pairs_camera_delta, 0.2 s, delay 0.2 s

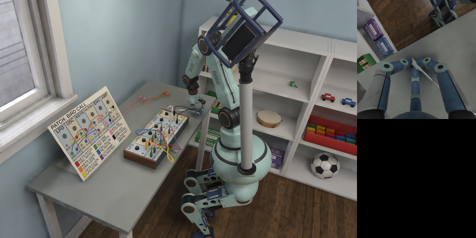R 120 -44 1851, 20 78 60, -97 23 2, 12, tips 0 -19 148, 11 3 147, -12 3 147. Base. Camera 1787, 7 -81 -58

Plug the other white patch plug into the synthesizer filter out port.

position x=+2 y=-9 z=-8 rotation rx=-0.1 ry=-0.1 rz=+0.2 grip=-12 thumb thumb_x=+0 thumb_y=+3 thumb_z=+0 index index_x=-16 index_y=-5 index_z=-9 middle middle_x=+16 middle_y=-4 middle_z=-8
